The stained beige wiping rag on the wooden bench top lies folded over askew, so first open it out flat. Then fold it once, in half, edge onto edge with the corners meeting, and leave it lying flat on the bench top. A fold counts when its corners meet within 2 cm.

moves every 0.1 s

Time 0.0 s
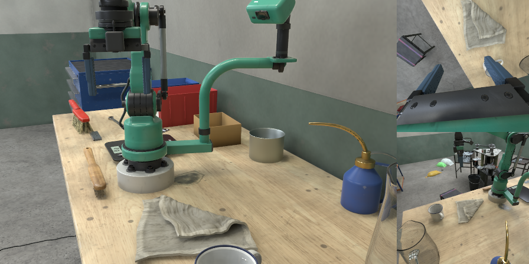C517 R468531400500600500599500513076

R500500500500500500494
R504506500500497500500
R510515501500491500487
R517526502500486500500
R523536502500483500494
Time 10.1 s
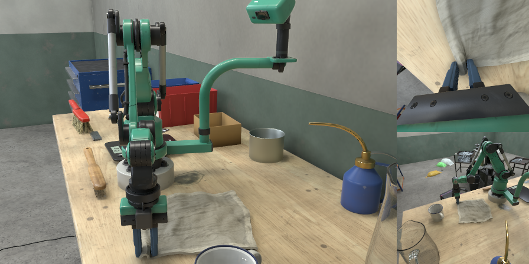C517 R477601391500600500599500511016

R505500500500500500492
R504500500
R503501500500500500495
hold
hold
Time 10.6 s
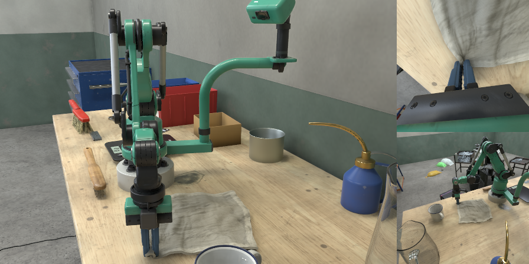C517 R479601391500600500599500511004

R504492501
R509483502
R517477503
R525476503
R533478504
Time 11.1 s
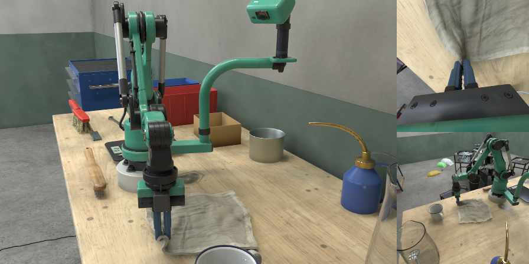C517 R486592392500600500599500511004

R538483505
R540490506
R542497506
R542504506
R540510505
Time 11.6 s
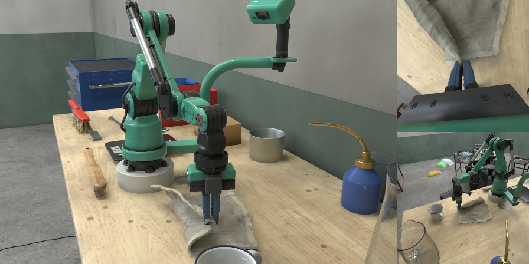C517 R507588395500600500599500511004

R536515505500499499500
R531519504
R522517503
R514514502
R507508501
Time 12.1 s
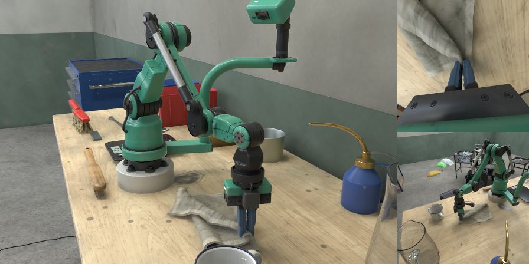C517 R521596397500600500599500512004

hold
hold
hold
R499500500500500500512
hold
R500500500
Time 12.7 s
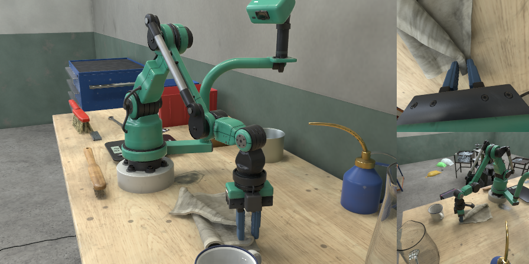C517 R522597397501600500599499512016

hold
R503500500500500501520
R507500501
R509495501500500500500
R508486502
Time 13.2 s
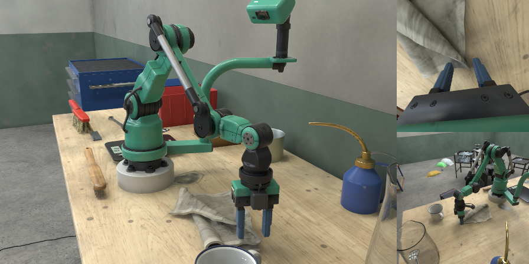C517 R525595397500600500599500512036

R501478505
R491471510500498500500
R480470516500496500500
R469475522500495500500
R463483525500494500500
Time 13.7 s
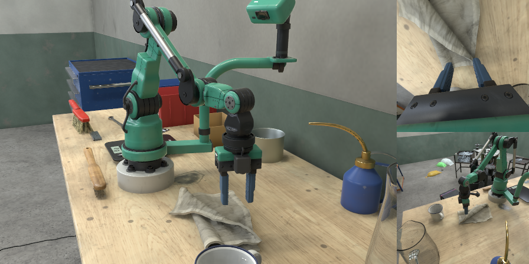C517 R515582405500600500598500518036

R461488526500493500500
R461493526500493500500
R459496527501494500500
R461499526501494501500
R464502525500494501500
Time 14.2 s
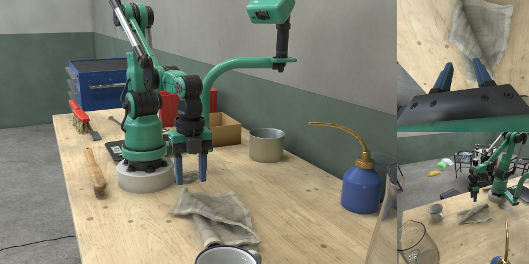C517 R494579419500600500596500530036

R471503520500494500500
R478504515500495500500
R487503509
R495501504500499501500
hold
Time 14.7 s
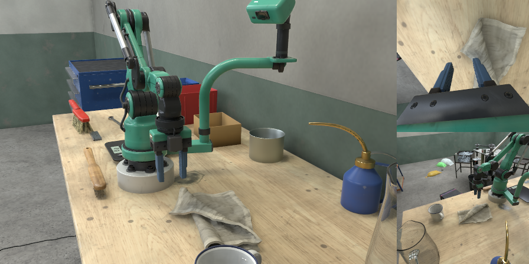C517 R486580425500600500594500535036

R500500500
hold
R500505500503499501500
R499515500506499502500
R499523499509498503500
R499528500511498504500
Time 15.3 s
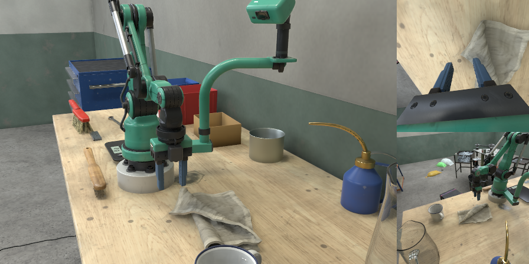C517 R486586425497600508593500537036

R499530500512498505500
R500528500511498505500
R500523500509498504500
R500517500505499502500
R501511500502500500492
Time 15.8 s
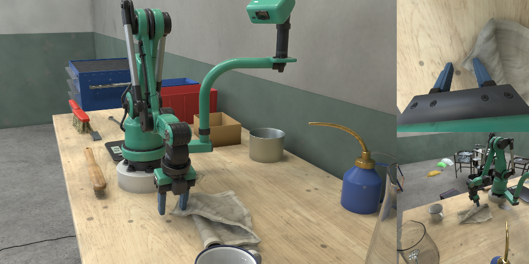C517 R486599425489596524592500540036

R503505501
R504501501500500500483
R505500502
R505500502500500500474
R505500502
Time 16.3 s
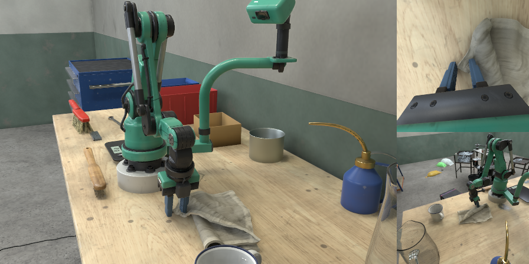C517 R488600426490596525592499540012

R505500502500500500494
R505500502500500500495
hold
hold
R501500500
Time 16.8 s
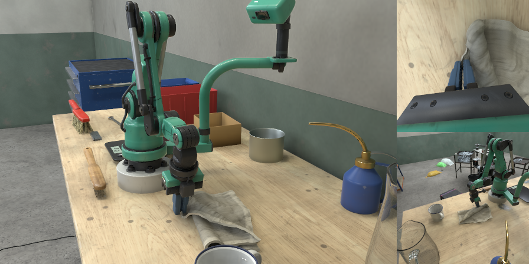C517 R489600426490596525592499540004

hold
hold
R502492502499499500500
R506483504498497499500
R514478508497492498500
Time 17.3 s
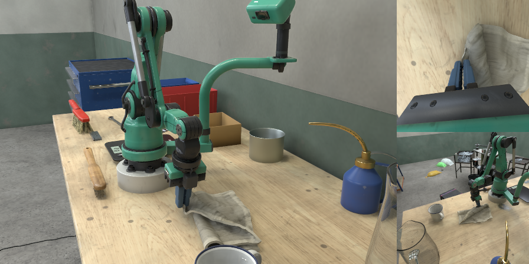C517 R491595428490597523590499543004

R521476512495488496500
R527478516494486495500
R532485519493485494500
R535496520493484494500
R535505520493484494500
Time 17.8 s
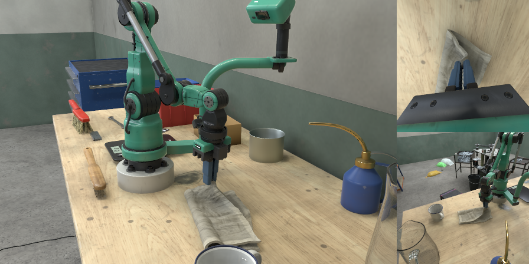C517 R507588437495599508575498566004

R531513517493485495500
R526518514494487495500
R519518510496490497500
R512515507498494498500
R505509503
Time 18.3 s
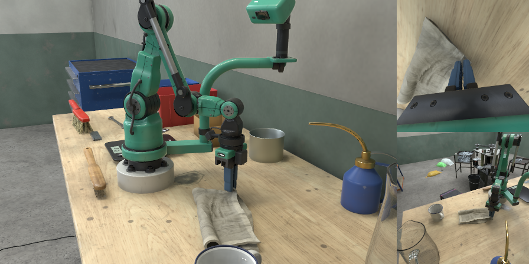C517 R518596443500600500562500579004

R501503501
hold
hold
hold
R500500500500500500513
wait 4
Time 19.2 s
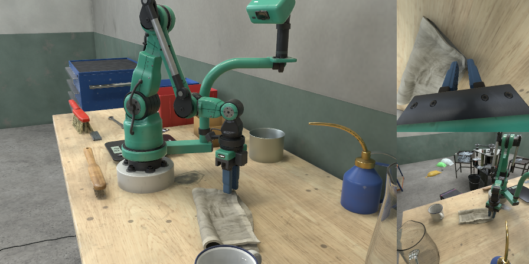C517 R518596443500600500562500579017

hold
R502500502500500500520
R505500506
R506494507500501500500
R506484506500502500500
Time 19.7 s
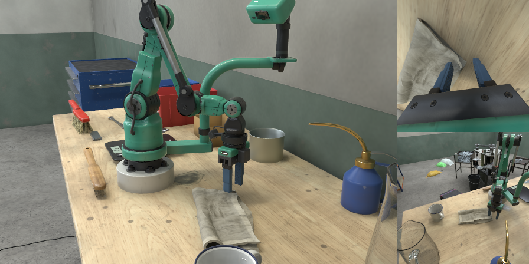C517 R520594445500600500562500578037

R504472504500507500516
R502461501500516500500
R500453497500523500515
R498450491500527500500
R495453484500530500508
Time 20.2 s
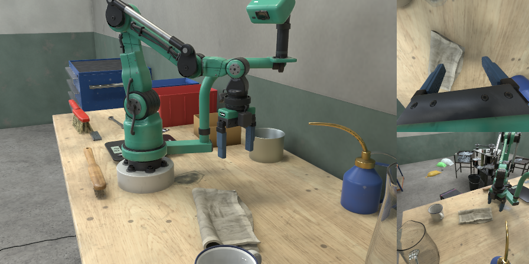C517 R520572443500600500586500551075

R492462476500530500500
R492476473500527500500
R493491475500524500500
R495501483500517500500
R498502493
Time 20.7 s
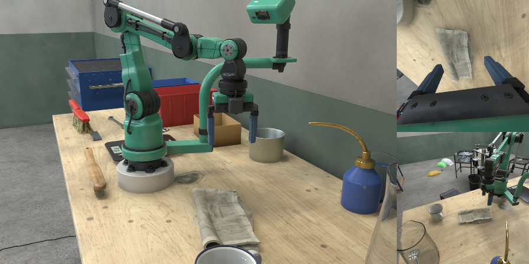C517 R517564432500600500599500512076

hold
hold
R500507501500491500474
R500516503500481500460
R500524505500474500460
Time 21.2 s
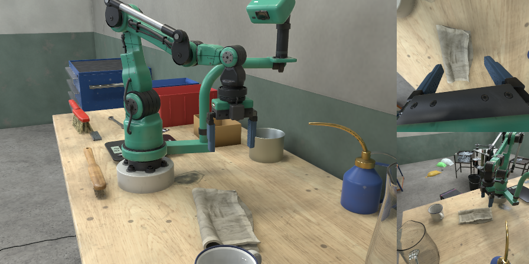C517 R517568433500600500595500530076

R501531506500470500460
R501535508500468500500
R501538509500466500460
R502537508500469500471
R503534508500473500500
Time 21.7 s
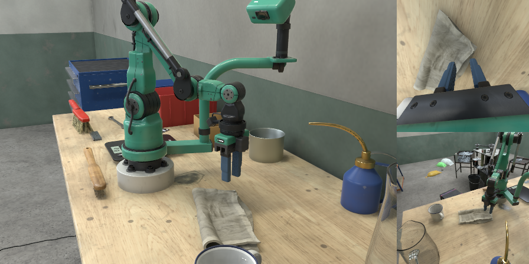C517 R518588437500600500563500577015

R502528507500479500500
R502521505500487500500
R504517506500494500500
R505514509
R505512510
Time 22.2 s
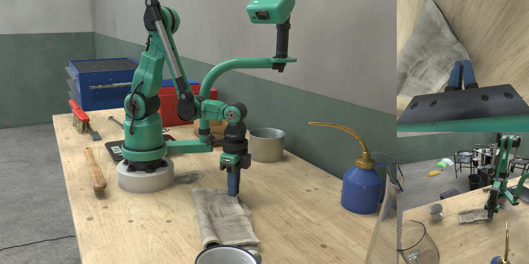C517 R520598441500600500549500587005

R505509509
R503505505501500500497
hold
hold
R500500500500500500509
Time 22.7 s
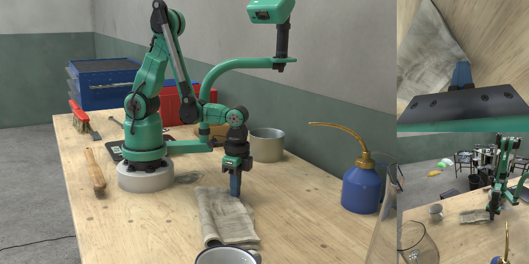C517 R521600443500600500549500587000

hold
hold
R500491500
R500480499500502500511
R499469495500511500500
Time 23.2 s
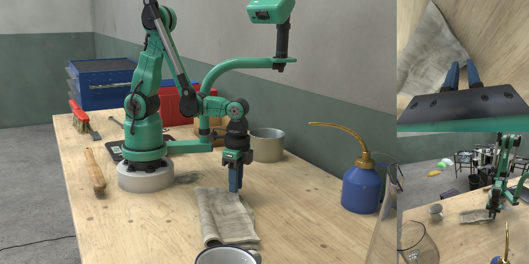C517 R521594443500600500551500586014

R498460492500521500521
R496455488500530500500
R494455485499535500521
R494458484499537500500
R494462484500537500521
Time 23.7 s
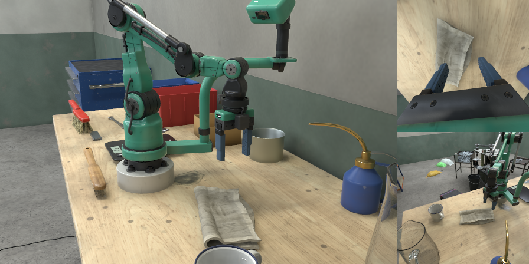C517 R518571436500600500590500543065

R495470486500534500500
R497480490500527500500
R498490494500516500500
R499497498
hold
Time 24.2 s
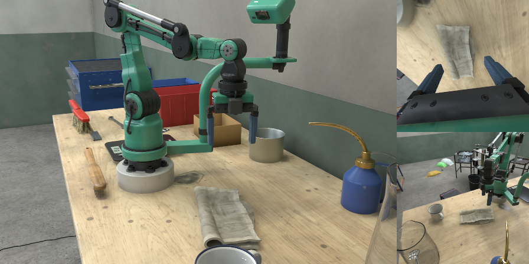C517 R517564432500600501599500512076

hold
hold
hold
hold
hold
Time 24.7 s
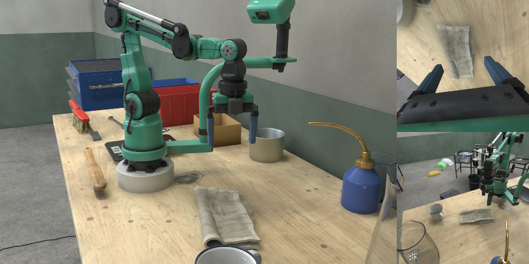C517 R517564432500600500599500512076

hold
hold
hold
hold
hold
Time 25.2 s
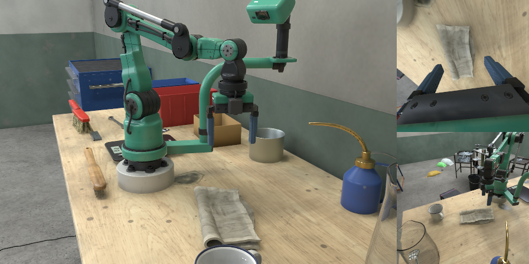C517 R517564432500600500599500512076

done
